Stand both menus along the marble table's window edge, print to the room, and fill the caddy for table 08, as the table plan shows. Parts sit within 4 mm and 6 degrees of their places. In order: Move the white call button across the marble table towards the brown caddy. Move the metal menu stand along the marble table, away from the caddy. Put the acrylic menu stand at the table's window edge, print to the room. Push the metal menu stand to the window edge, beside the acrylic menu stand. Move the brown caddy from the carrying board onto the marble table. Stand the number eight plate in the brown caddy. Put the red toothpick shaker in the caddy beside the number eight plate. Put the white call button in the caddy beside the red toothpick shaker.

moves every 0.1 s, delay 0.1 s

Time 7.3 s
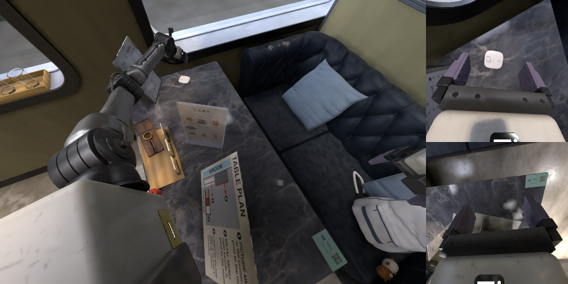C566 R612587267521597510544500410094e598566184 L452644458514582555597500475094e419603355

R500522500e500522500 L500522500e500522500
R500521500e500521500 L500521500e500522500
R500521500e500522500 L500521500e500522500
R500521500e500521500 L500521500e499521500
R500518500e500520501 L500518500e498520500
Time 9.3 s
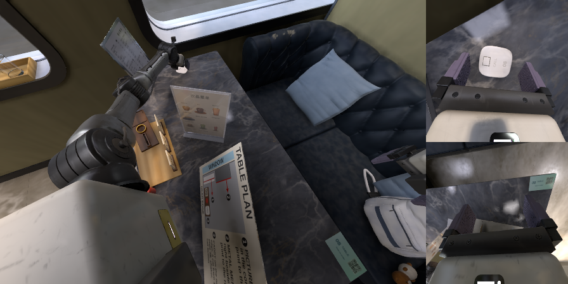C566 R612585267521597510544500410094e598565184 L453655457514582555597500475094e423608354

L501509506
L502514509
L503515510500500500470
L503513509
L502509506
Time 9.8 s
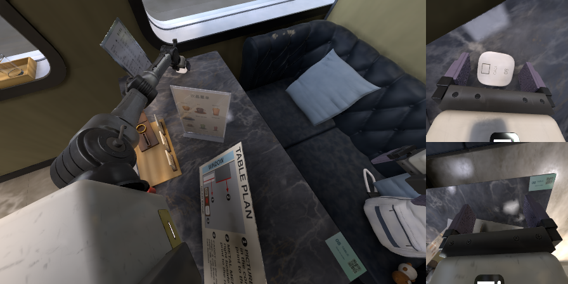C566 R612585267521597510544500410094e598565185 L454660461514582555597500475094e431607357

hold
hold
hold
hold
hold
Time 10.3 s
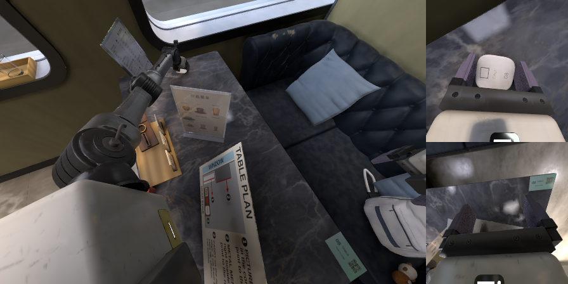C566 R612585267521597510544500410094e598565184 L454662462514582555597500475073e436606358

hold
L500494500
L499488499500499500500
L496484492500497500500
L493485483499494500500
L491488473499493500500
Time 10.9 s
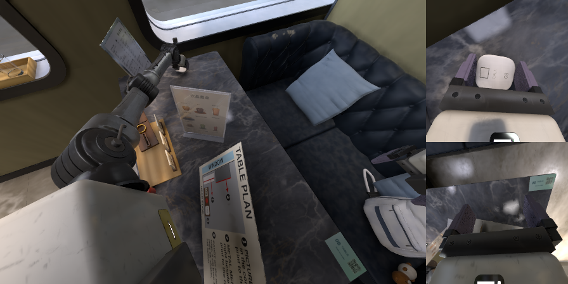C566 R612585267521597510544500410094e598565184 L453658461513582555597500477073e431607357

L489491467499493499500e456513478
L488494463500493499500e463523472
L486496458500492500500e469529467
L482497448500490500500e465527461
L478499440500489500500e462525455
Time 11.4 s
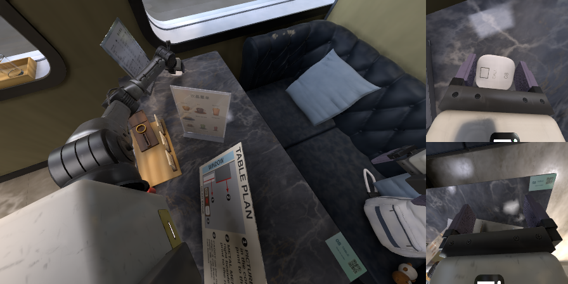C566 R612585267521597510544500410094e598565184 L448653444506582556599500490073e409615344

L475501436500488500500
L476502435499488500500
L477504437499488500500
L479507441499488500500
L482511450500489500500
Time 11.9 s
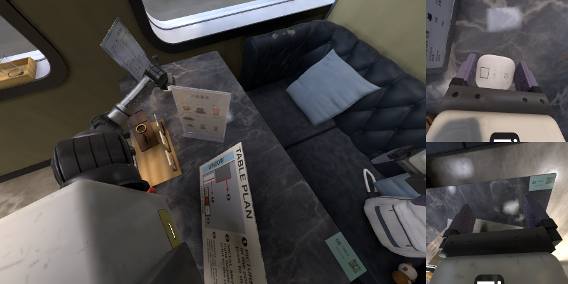C566 R612585267521597510544500410094e598565184 L436653412495582556600500510073e392627320

L486514461500491500500
L491517476500493500500
L495517488499495500500
L499514496
L500510500500499500514
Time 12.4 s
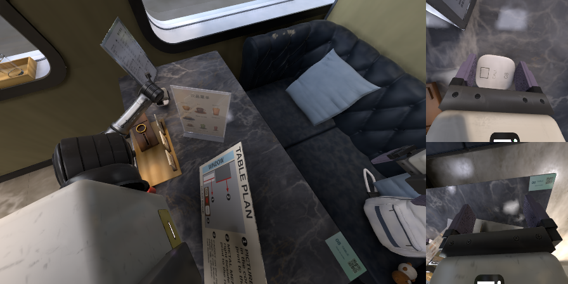C566 R612585267521597510544500410094e598565185 L430660395487583555597500524073e389634304

hold
hold
hold
hold
hold
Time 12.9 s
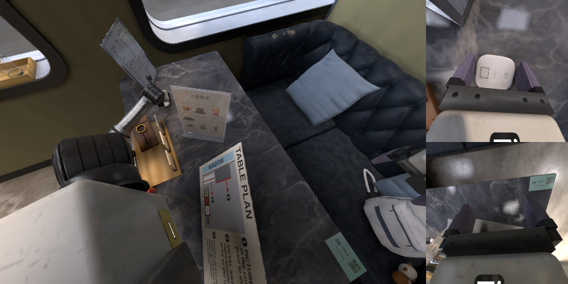C566 R612586267521597510544500410094e598565184 L430662395486583555597500525082e390635303

hold
hold
L500493500e496495503
L499484500
L497469503500501499500
L493456506499502498460
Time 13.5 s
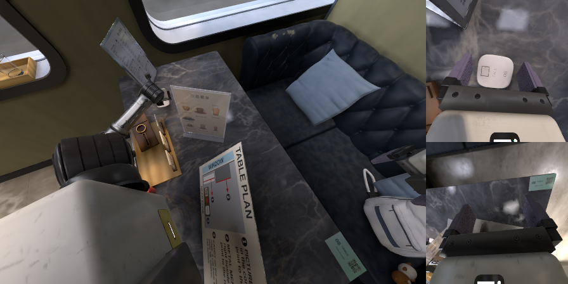C566 R612586267521597510544500410094e598565184 L429658395486583555597500525087e388634304

L484446515499504496460
L475443523499505495460
L471442529499506494500
L472442530498506494460
L476440530498506494468e494469531
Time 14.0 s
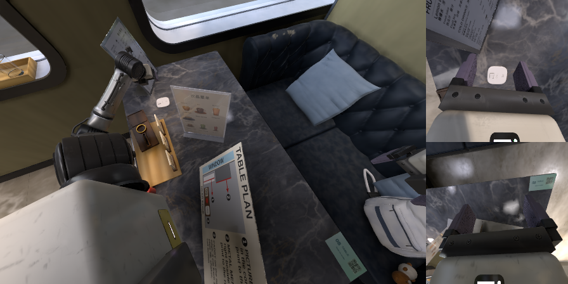C566 R612586267521597510544500410094e598565184 L419630405498584554598492517068e384624313

L479438530498506494500
L481437528498506494500
L481437527499507494500
L478439527498507494500
L472444529498507494500
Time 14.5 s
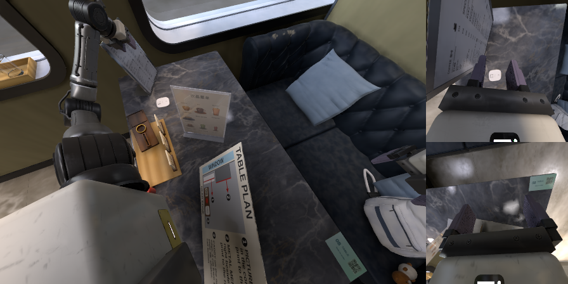C566 R612585267521597510544500410094e598565184 L408598419514586550598481506040e384607331

L464456530498506495500
L459472528498506495500
L462491522498505496500
L469505517498504497500
L480512510499502498500
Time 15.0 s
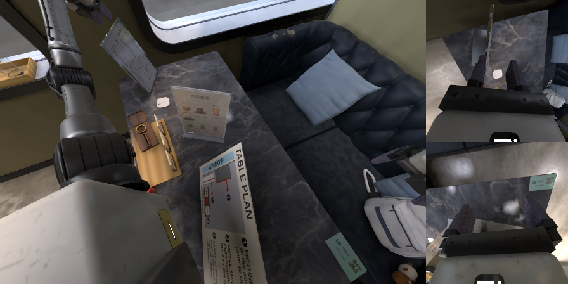C566 R612585267521597510544500410094e598565184 L391582433528586543596471495040e389587345

L489512505500501499500
L495509501
L498505500
hold
hold
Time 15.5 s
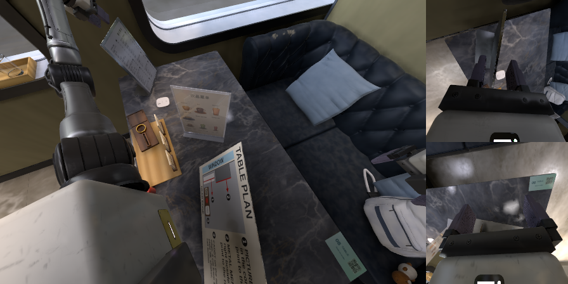C566 R612585267521597510544500410094e598565184 L387585435530586542595470494040e390585346

L502505500
L504511500499500500500e496504495
L506518500
L507523499
L507524499
L506520499500500500460
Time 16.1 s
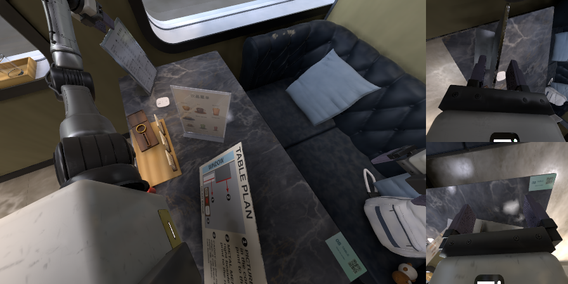C566 R612585267521597510544500410094e598565184 L389592435530586541595470494040e388588344

L504515500
L503509500
L502505500
hold
hold
